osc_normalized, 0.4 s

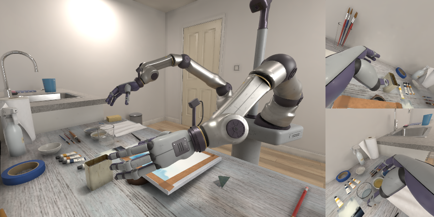R 794 -174 201, 50 47 -72, 69 -72 1, 103, tips 16 -8 137, 28 110 138, 6 111 138, -17 111 134. L 817 291 143, 54 -76 -36, -82 -57 -2, 88, tips 20 -18 137, 29 -122 134, 5 -124 137, -18 -123 132. Camera 903 674 337, -39 -90 -21, -92 40 -1

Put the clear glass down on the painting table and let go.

[-0.009, -0.004, 0.008, 0.000, 0.000, 0.000, -0.95, 0.000, 0.000, 0.000, 0.000, 0.000, 0.000, 0.000, 0.000, 0.000, 0.000, 0.000, 0.000, 0.000, 0.000, 0.000, 0.000, 0.000, 0.000, -0.67, 0.000, 0.000, 0.000, 0.000, 0.000, 0.000, 0.000, 0.000, 0.000, 0.000, 0.000, 0.000]
